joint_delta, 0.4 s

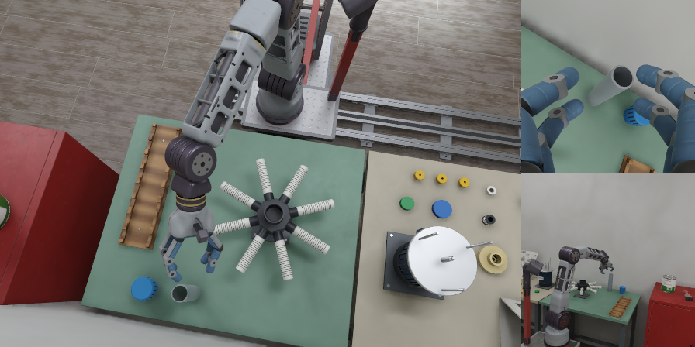R joints 16 6 98 33 31 17, 941 -113 982, 77 7 -64, 39 -83 39, 54, tips 18 -35 146, 18 35 147, -18 35 146, -18 -35 146. Torso joints 99. Base. Camera 963 46 1804, -30 -5 -95, -17 99 0

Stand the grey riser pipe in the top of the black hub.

R552581438702564532500t500500500i500500500m500500500r500500500 B500500500
